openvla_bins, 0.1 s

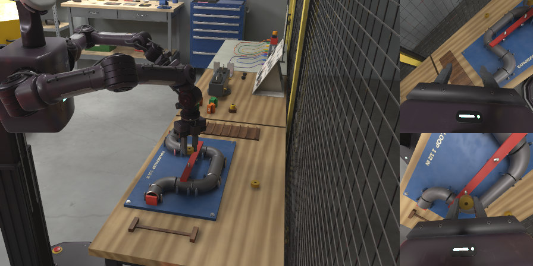R -38 61 1392, -2 89 46, 83 -24 51, 32. L -68 -204 1683, 67 75 -2, -71 62 -34, 67. Base. Camera 818, 2 -89 -45

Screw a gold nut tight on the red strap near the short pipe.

128 135 132 128 128 128 0 128 128 128 128 128 128 155 128 128 128
